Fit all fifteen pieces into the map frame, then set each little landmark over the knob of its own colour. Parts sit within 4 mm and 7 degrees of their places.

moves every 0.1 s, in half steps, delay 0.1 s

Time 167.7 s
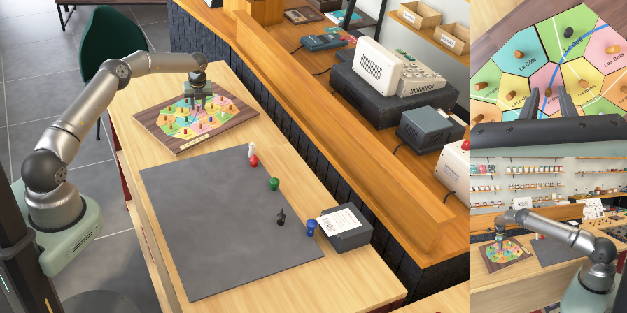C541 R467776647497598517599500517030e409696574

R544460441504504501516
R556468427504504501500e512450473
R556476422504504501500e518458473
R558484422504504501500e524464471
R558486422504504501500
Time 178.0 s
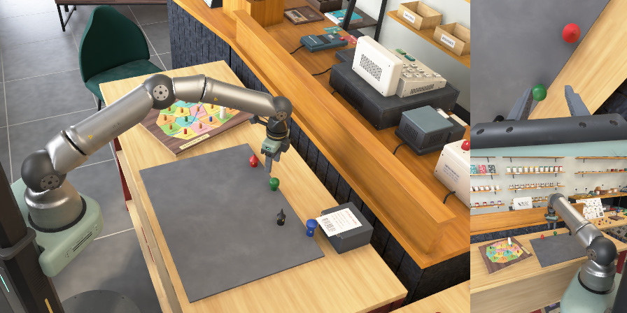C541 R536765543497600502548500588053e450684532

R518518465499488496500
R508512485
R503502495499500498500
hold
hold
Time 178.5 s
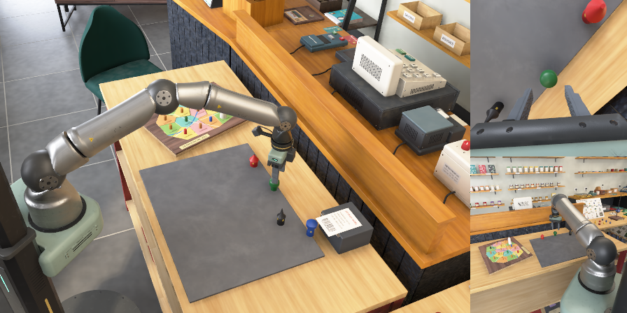C541 R540768536500600500541500591053e453686528

hold
hold
hold
R499502503
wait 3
R496512501e497506509
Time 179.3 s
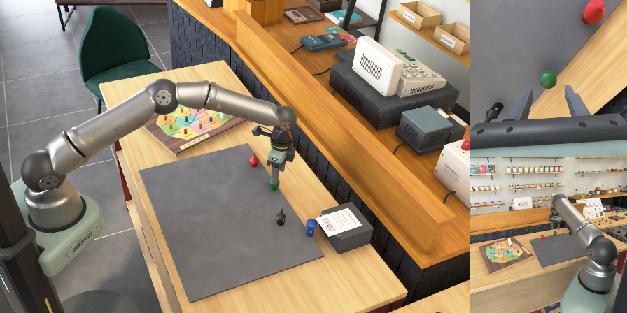C541 R540768536500600500541500591053e452686529

R491526503
R489540506
R493544504
R495538504
R497524503
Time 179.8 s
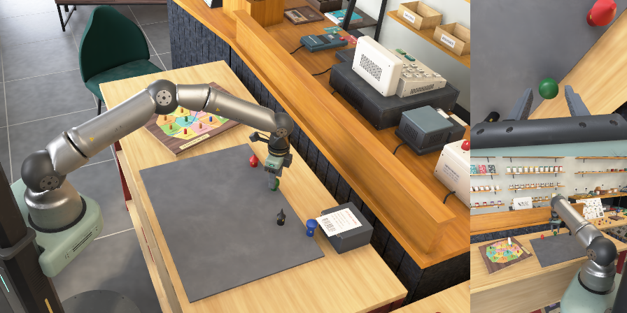C541 R538776537500600500541500591053e452688531

R498512501
hold
hold
R500500500500500500460
R500500500500500500460
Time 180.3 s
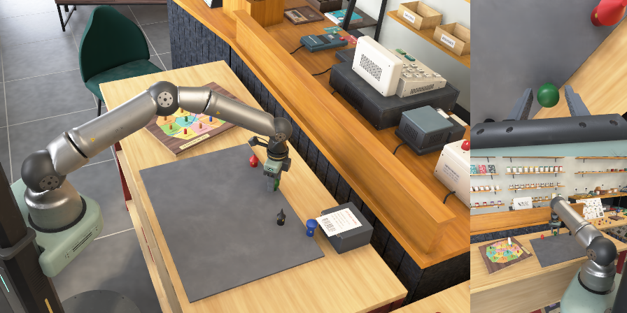C541 R537779537500600500541500591053e452690532

R500500500500500500460
R500500500500500500490
R500500500500500500490
R500498500500500500490
hold
R500500500
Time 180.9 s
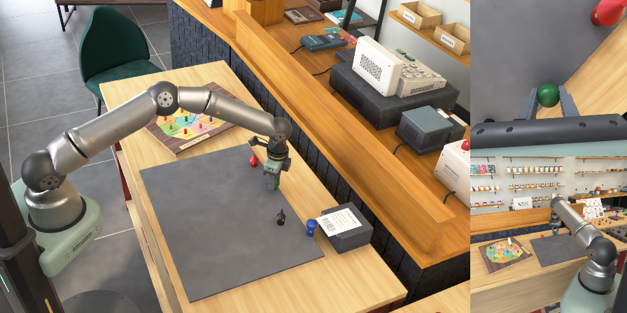C541 R537779537500600500541500591033e452690532

hold
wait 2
R500476500
R497448503
R480430521500498500500
R460432545498496501500
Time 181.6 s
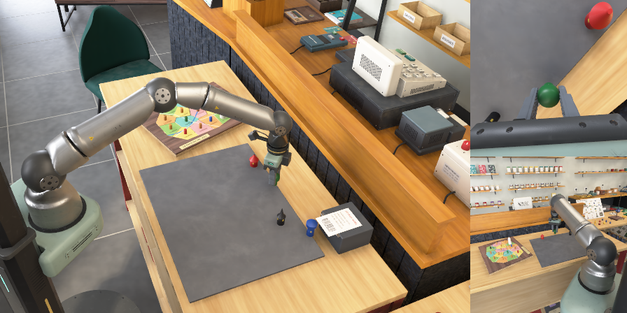C541 R536772538500600500541500591033e451686531

R444452567498496501500
R435478576500494500500
R430494580500494500500
R427500583500494500500
R427502585500494500500e447480543
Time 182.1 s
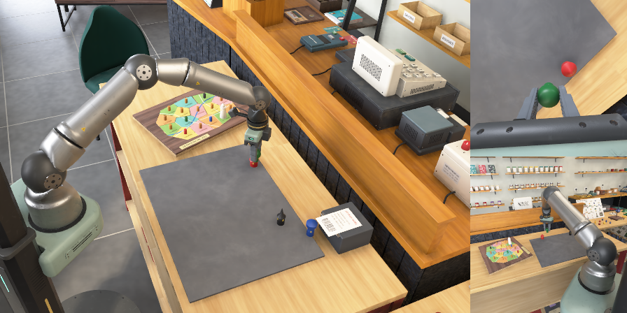C541 R520763558501600500536500593033e438673541

R428502583501494502500e447486543
R428502581501494502500e451488537
R430500582500494500500
R429500585500494500500
R428502583500494500500
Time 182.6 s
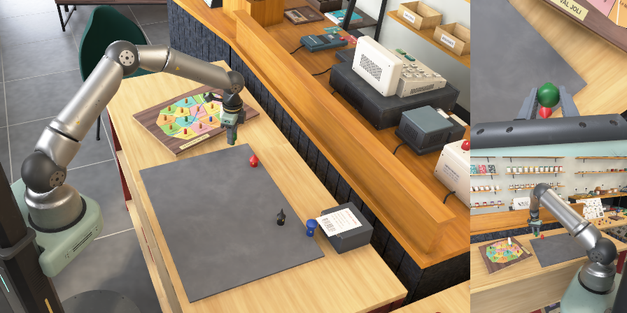C541 R500763581500600500531500595033e423669551

R428502583500494500500
R428502583500494500500
R428502583500494500500
R428502583500494500500
R428500583500494500500
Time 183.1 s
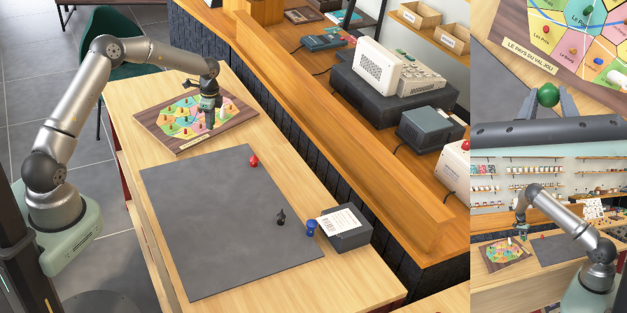C541 R480764604500600500525500597033e410668559

R428502583500494500500
R430504582500494500500
R435508576500494500500
R449514557
R468516536501498502500
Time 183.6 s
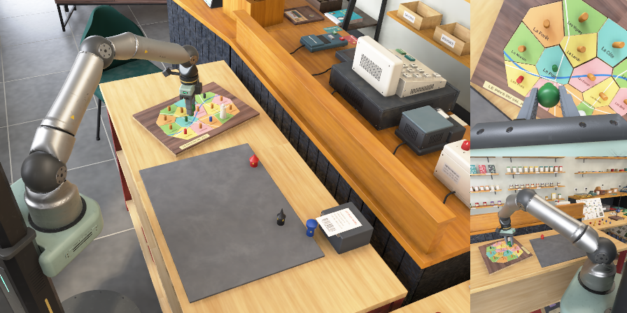C541 R461765626501600500520500598033e401673567

R485510518
hold
hold
hold
R496512501499500498500
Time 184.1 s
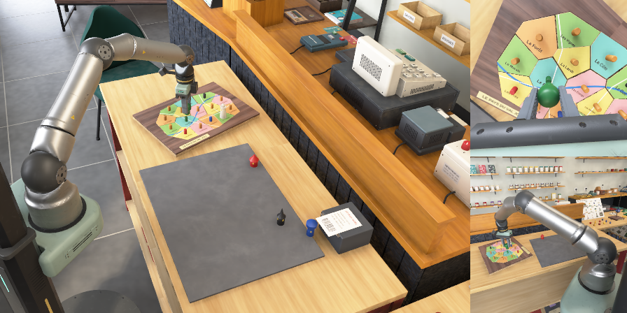C541 R458767629500600500519500598033e399675569

R491524503e486510509
R492524501
R497518499
R500518500
R500522500
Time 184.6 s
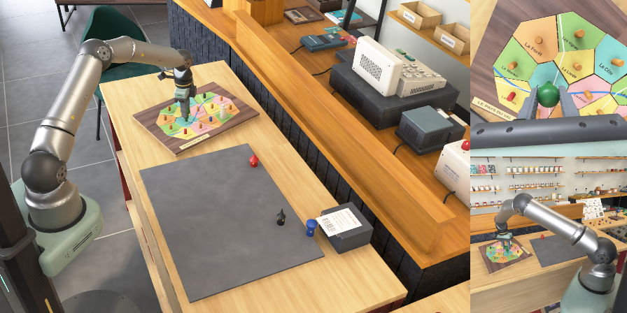C541 R457772629501600500519500598033e398677570

R500520500
R500514500
R500508500
hold
hold
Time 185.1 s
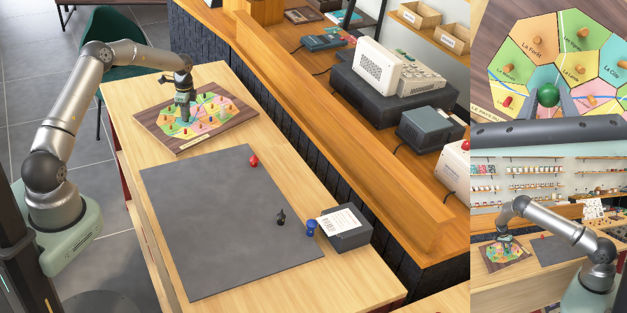C541 R456776629501600500519500598033e398679571

hold
R500500500500500500520
hold
hold
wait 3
R500478500
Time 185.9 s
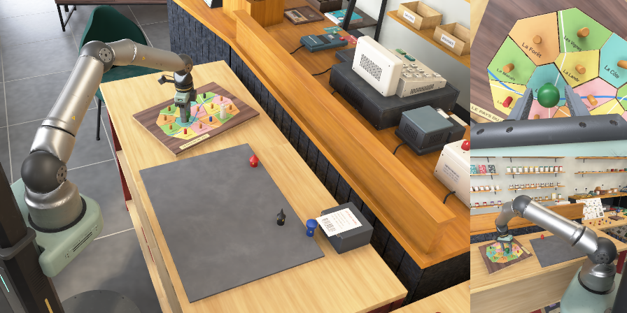C541 R456776629501600500519500598053e398679571

R504454499500498500500
R520440483502490499500
R539442464500482500500
R558456447500476500500
R570476437500470500500
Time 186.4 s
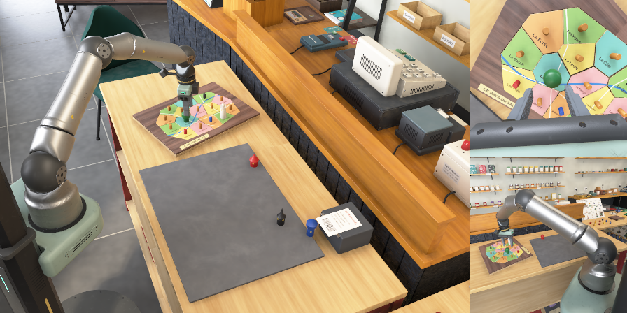C541 R461765626501600500512500599053e400673567

R577492432501466502500
R577502432498466501500
R576506430498466501500
R574506431500466500500
R578506430500468500500e548506473
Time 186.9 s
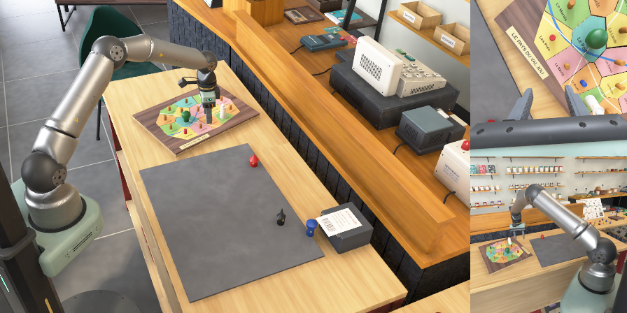C541 R481762607500600500480500598053e413669558

R577508432500468500500
R577508432500466500500
R578504430500466500500
R577504432500466500500
R575508433500468500500
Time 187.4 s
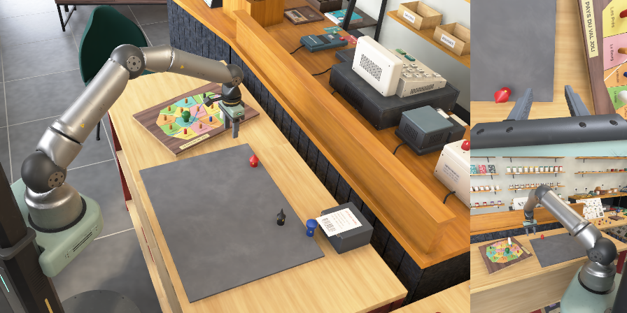C541 R503764588500600500450500587053e428672549

R573510434500468500500
R568512439500470500500
R551516456500478500500
R531520473500488500500
R513512489499494498500
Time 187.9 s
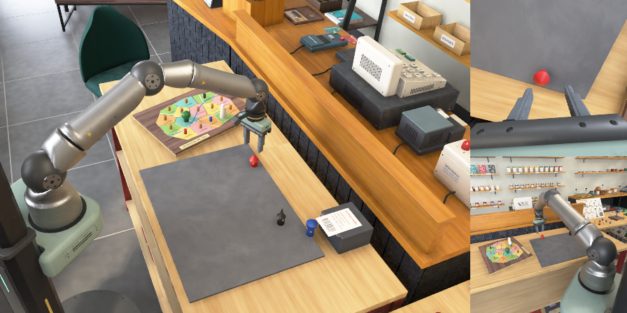C541 R521767571499600500428500569053e442679540

R503504497
hold
hold
R497514497
R494528494
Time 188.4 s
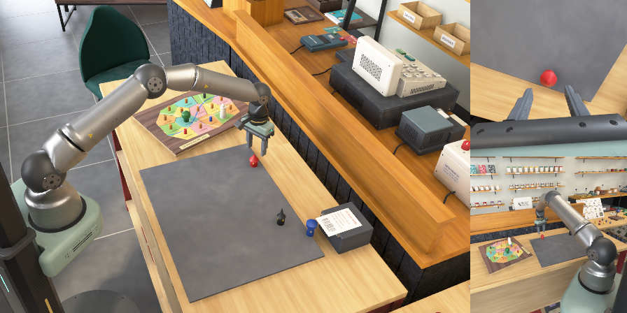C541 R523769570500600500426500567053e443680539

R494542494
R494546494
R496536495
R497524497
R499512498
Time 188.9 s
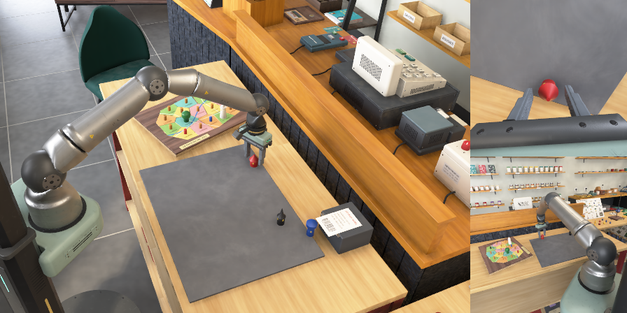C541 R521778568500600500426500567053e444682540

R500504500
hold
R500500500500500500460
R500500500500500500460
R500500500500500500460
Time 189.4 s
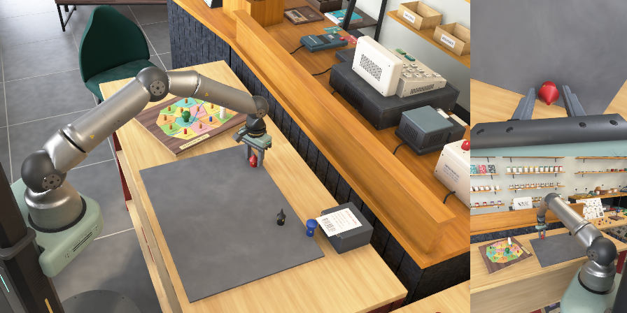C541 R521780568500600500426500567032e444683540

R500500500500500500490
R500500500500500500490
R500500500500500500490
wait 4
R493480504
R481460513
R456456532500498500500
R432464550500496500500e447454526
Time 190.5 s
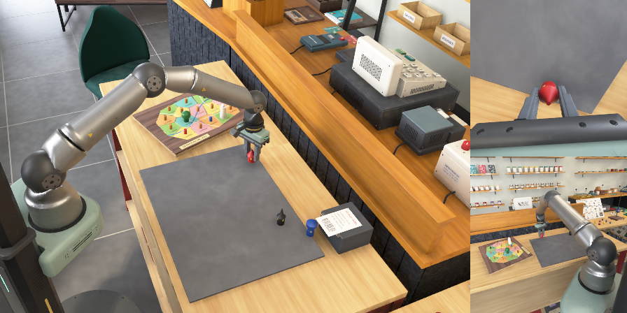C541 R518775570501600500426500567031e442680540

R418472559498494501500e441456530
R413480561499494503500e442462528
R413486561501496502500
R413488561500496500500
R413490561498494501500
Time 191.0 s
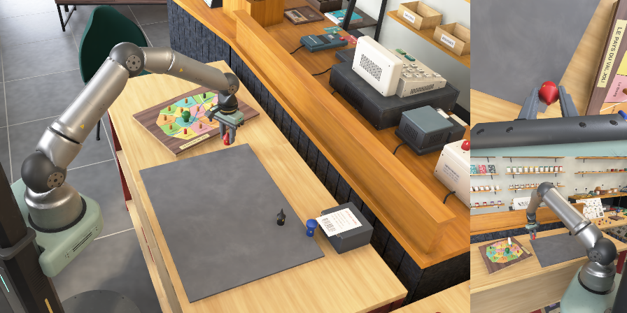C541 R495769586500600500423500564031e427668547

R413490561498494501500
R415490560500496500500
R413492563500496500500
R415498562501494502500
R420502556501494502500
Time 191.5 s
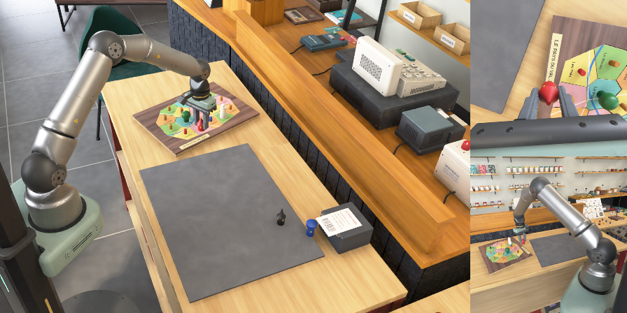C541 R471766604500600499420501560031e412662553

R440508541
R461512528500498500500
R482510515
hold
R500500500
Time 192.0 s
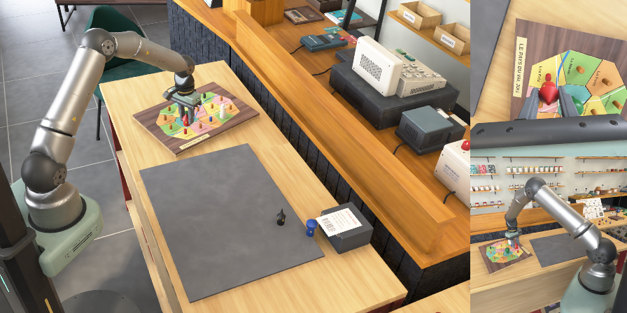C541 R459768612500600499418500558031e405662557

hold
R499500498
R496504493
R491510486
R492514488498500501500
R494516494
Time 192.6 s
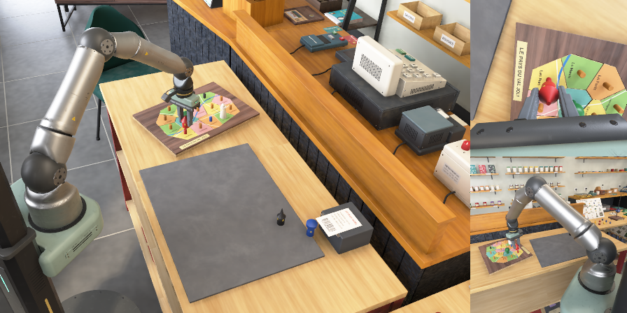C541 R458770610500600499418500558031e405662556

R497516497
R499516498
R500518500
R500520500
R500520500
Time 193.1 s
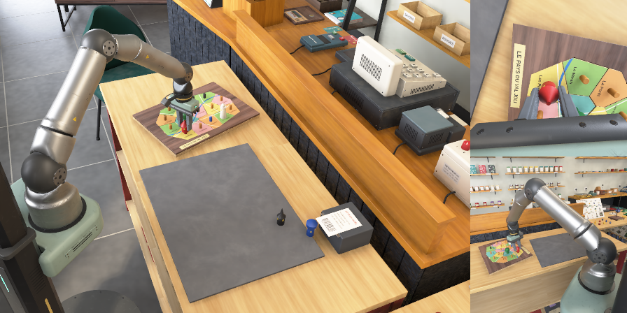C541 R457774609499600498418500558031e406663558

R500516500e497508509
R500508500
hold
hold
hold
R500500500500500500521
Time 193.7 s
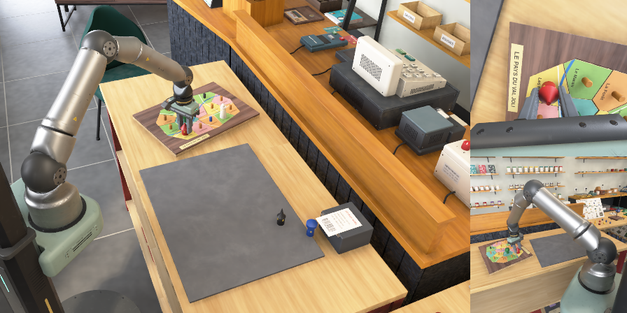C541 R457777609499600498418500558031e405665559

hold
hold
hold
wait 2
R500476500
R503450497500498500500
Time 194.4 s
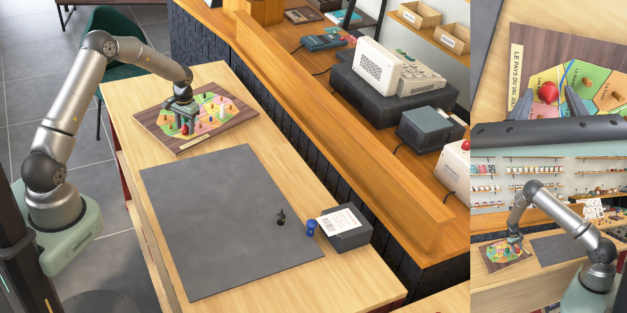C541 R457777609499600498418500558052e405665559

R516436478498490501500
R534436457496482501500
R551452437495472504500
R563472422493466504500
R566490415491464503500
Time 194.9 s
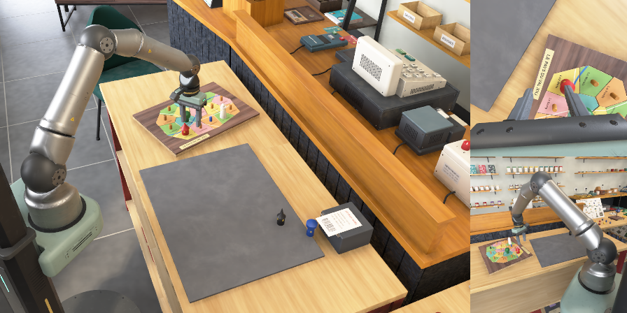C541 R466762598498600495410501543052e407657551

R565498415491464503500
R567502417491464503500
R571502415491464503500
R567502417492464501500
R567502417491464499500
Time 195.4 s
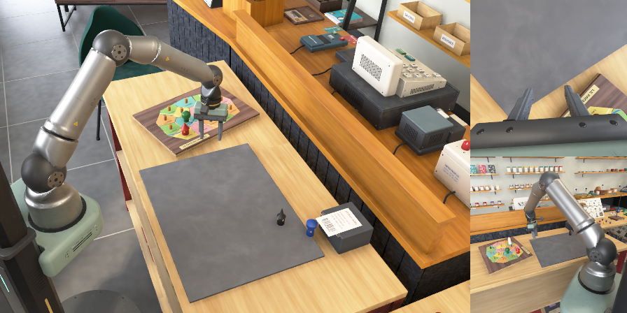C541 R485761575499599486400500509052e419657542

R569500416491464499500
R569500416491464499500e528506476
R568502414491464499500
R569502416491464497500
R571502415491464497500
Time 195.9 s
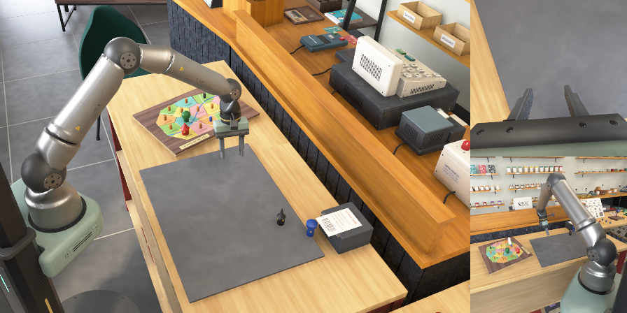C541 R504762551506598479403500474052e428658535

R570502418492464496500
R570502418492464494500
R570500418492464494500
R570500418492464494500
R570502418494464494500
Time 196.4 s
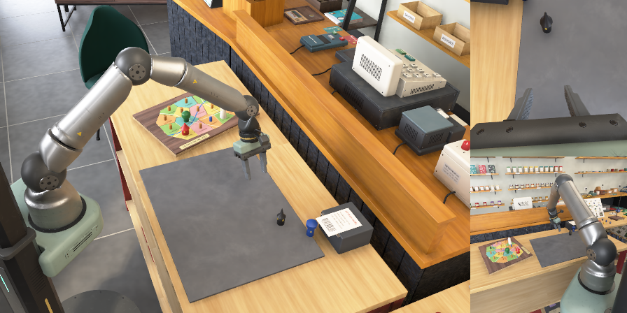C541 R523762528518595475418500442052e437660525

R570502420494462494500
R572500419494462494500
R570500420496464493500
R568502420495464491500
R568506420495464491500
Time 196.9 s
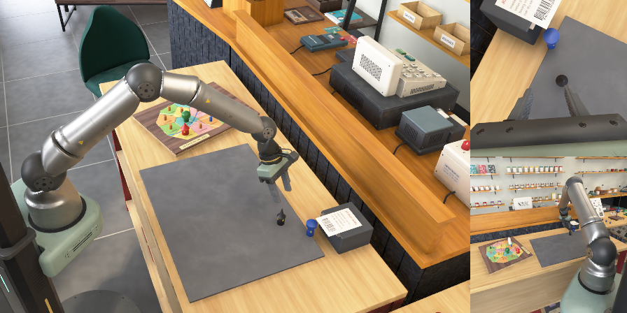C541 R543762505531592479444500417052e445663510

R565508428497468492500
R549516444498476494500
R529518467498484494500
R513512487
R503504497
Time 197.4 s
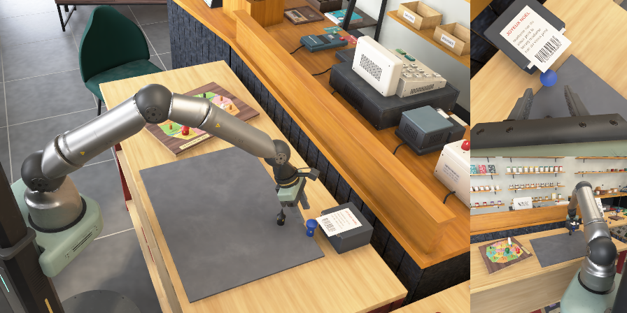C541 R556766490541590484465500406052e453670496

hold
hold
R511508496
R522518491
R528532489
R527536491
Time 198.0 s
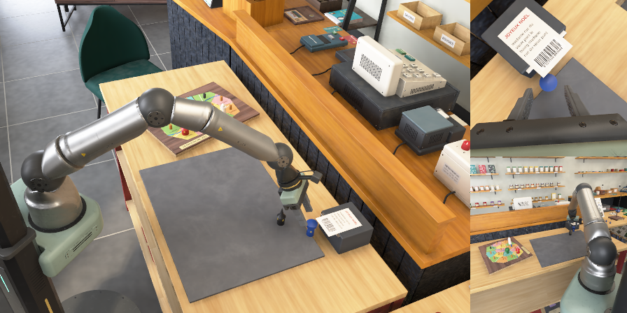C541 R559768489541590484465500406052e455673494

R518534492
R511524494
R506510498
hold
hold
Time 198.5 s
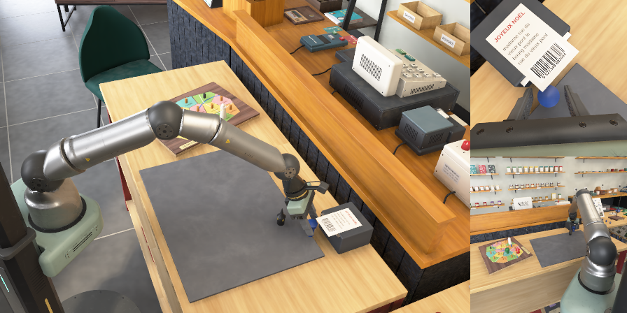C541 R563775488541590484464500407052e459681493

R498500501500500500460
R500500500500500500460
R500500500500500500460
R500502500500500500490
R500500500500500500490
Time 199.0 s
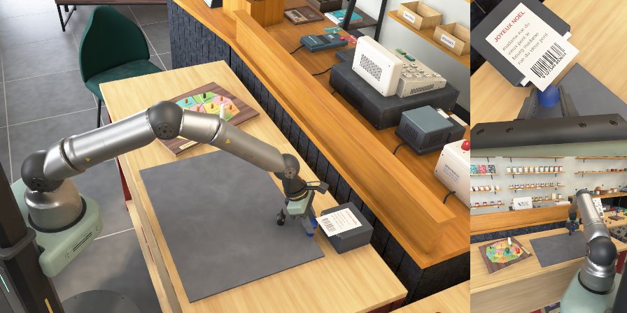C541 R563775488541590484464500407032e459681493

R500500500500500500490
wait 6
R485488499
R470474499e477458508
R466446505e469444508
R467430515e463440508
R464424537e458440520
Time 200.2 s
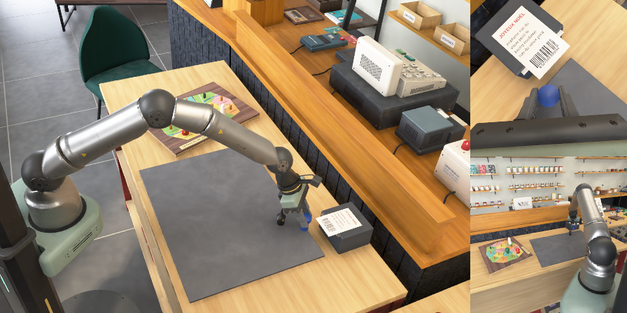C541 R557767488542590484464500407032e455673495

R459434560501498502500e458446533
R456454576e459456541
R453476585e463466546
R450492590
R448500591
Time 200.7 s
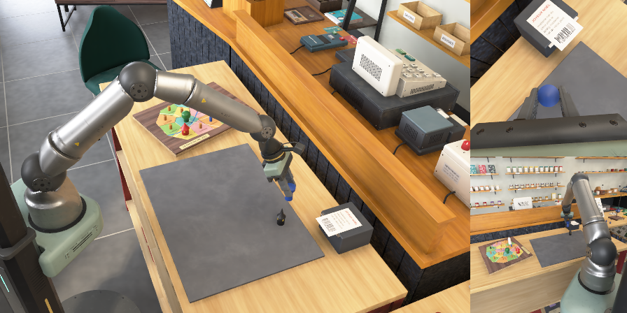C541 R545754507541590485465501406032e443659504

R448506591500498500500
R450506590
R448506591
R449504593
R449504593
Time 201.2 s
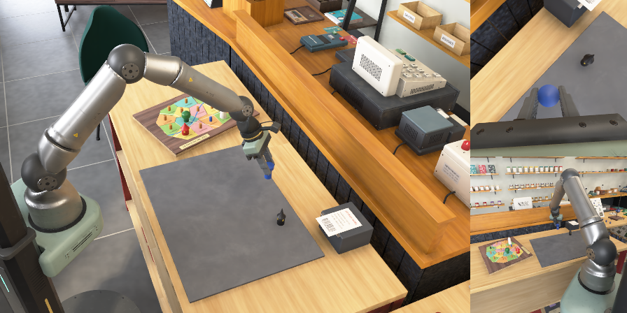C541 R531755533542590486466501406032e434654518

R448506591498498501500
R448506591
R448506591
R448506591
R450506590
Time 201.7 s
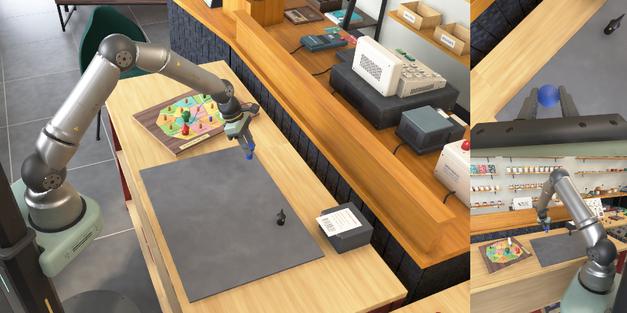C541 R516757558542590485467500406032e426654531

R450506590500498500500
R448506591
R448504591e472516547
R449504593e472518547
R448506591500498500500e474520542
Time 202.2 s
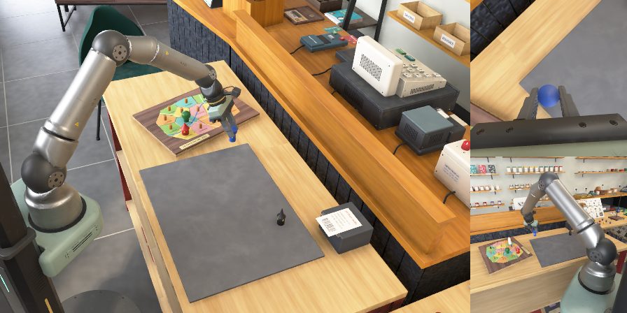C541 R502758584542590485468500405032e418657543

R448506591
R448506591
R448506591
R450506590502498499500
R451506592
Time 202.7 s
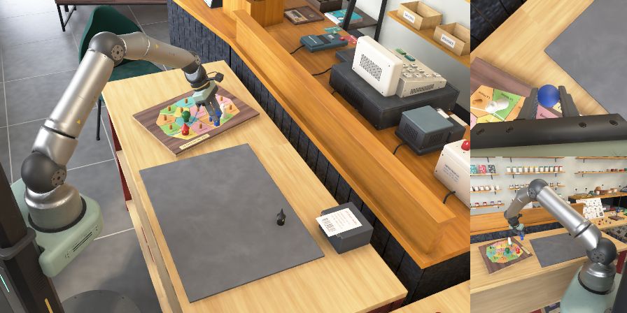C541 R487760609542590486469500405032e412664555

R450508590
R454512583
R466514562
R477514539500498500500
R489508518
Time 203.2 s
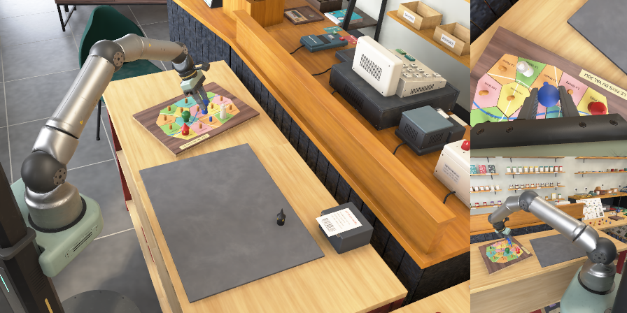C541 R476763630542590487469500405032e408676566

R496502506
hold
R500500500
R504500499
R519504494
R532508489
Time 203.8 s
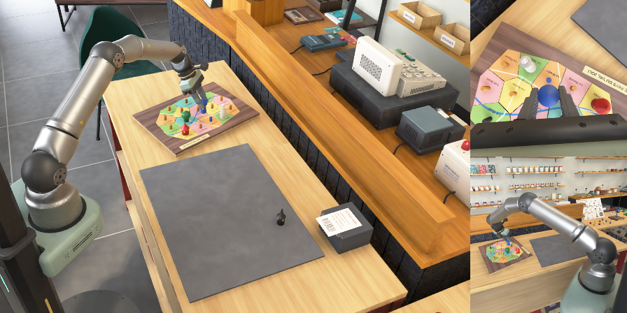C541 R475763632542590487470500405032e407678567

R533514491
R525518494
R513518496
R504516499
R500516500
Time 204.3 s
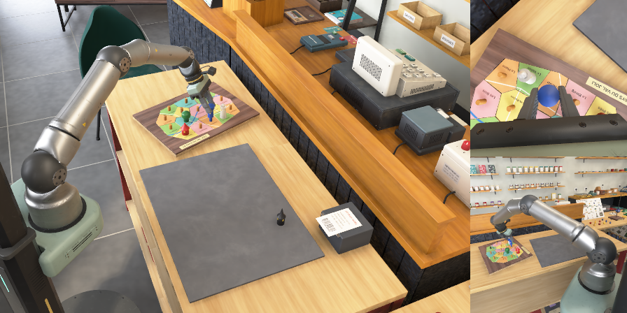C541 R482767630542590487470500405032e411681567

R500520500
R500520500
R500516500
R500508500
hold
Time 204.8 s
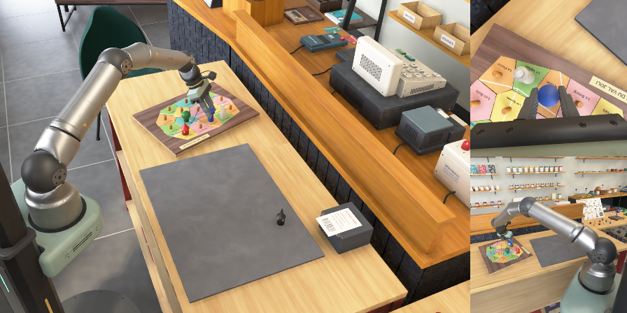C541 R482772630542590487470500405032e412683568

hold
R500500500500500500520
hold
hold
hold
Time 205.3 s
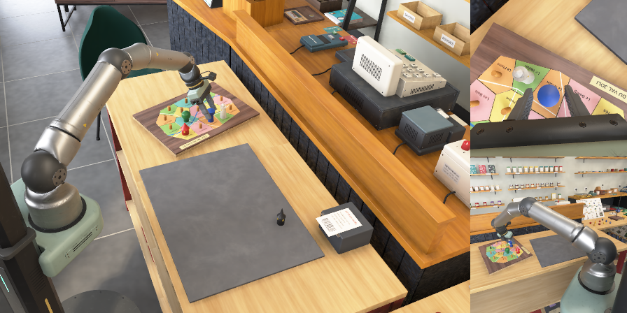C541 R482772630542590487470500405052e412683568

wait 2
R500476500
R502452493
R515442463499504498500
R530450431499506498500
R539464409499506498500
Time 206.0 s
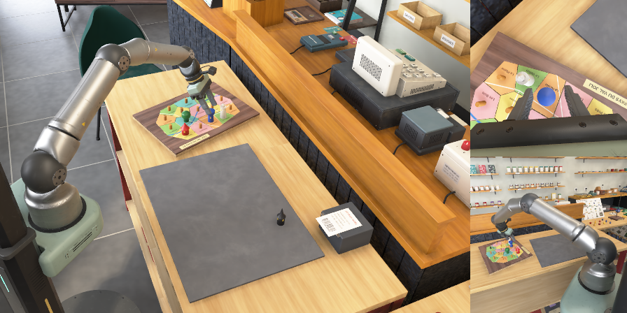C541 R483764626543589486469500405052e411677565

R541480402499508496494
R542492399497508497500
R542498399497508497500e504466467
R544500397499508496500e506470468
R542500399499508498500e510472467
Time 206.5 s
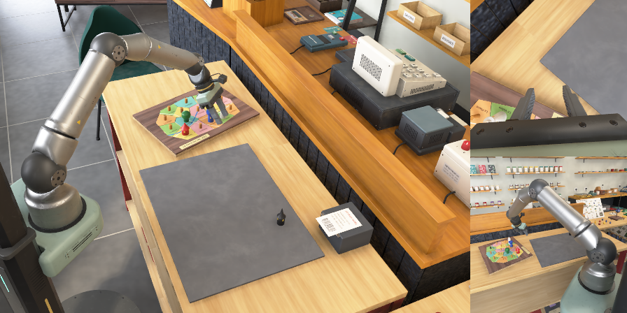C541 R495759599544588482462500407046e413664554

R544500397499508498500e515476468
R542500398497508497500e515480468
R542500398497508497500
R542500399499508496500
R542500398499508496500
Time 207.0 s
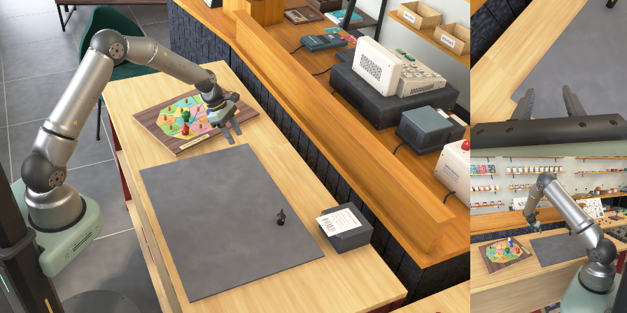C541 R507759571545586478456500410046e417657544

R542498398497508497500
R544500397497508497500
R544500399499508496500
R542500398499508496500
R542500398497508497500
